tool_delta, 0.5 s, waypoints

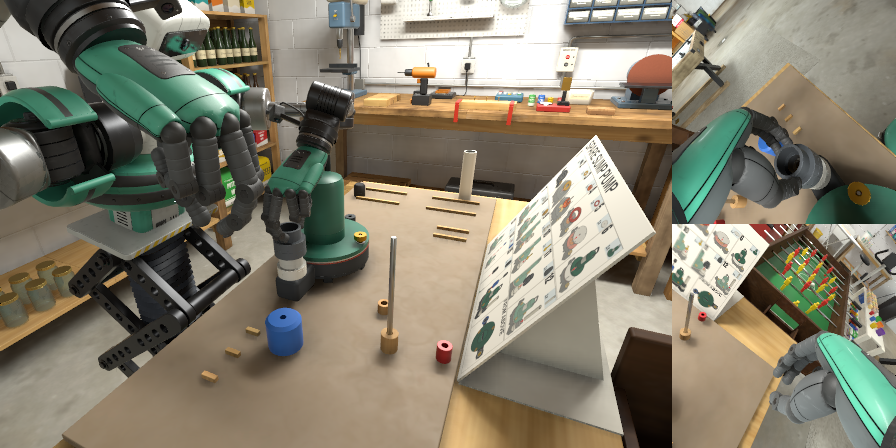R -105 129 293, 0 100 0, 94 0 -35, 16, tips 15 32 124, 24 63 125, 6 62 125, -10 40 66, -22 39 59. L -87 285 581, -2 100 1, 54 0 84, 34, tips 15 -21 124, 24 -71 125, 6 -69 125, -10 -42 56, -22 -42 51. Base. Camera 1254, -1 43 90, 100 3 0

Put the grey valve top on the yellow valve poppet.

R500500499500500500501t500500500i500500500m500500500r500500500l501500499 L501501500498500603486t503471491i498515497m500512496r501501501l500500500 B499500500
